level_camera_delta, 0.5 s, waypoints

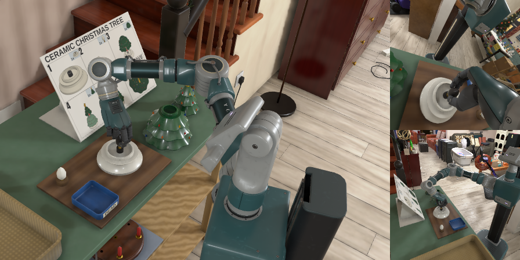R -117 977 1064, 0 100 1, 53 1 -85, 19, tips 16 28 124, 23 61 125, 7 64 125, -10 42 56, -22 42 51. Camera 1075, 7 65 76, 99 -11 0

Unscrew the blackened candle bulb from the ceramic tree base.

R500495499499487499485t500514497i499495499m500494498r500500500l501499501
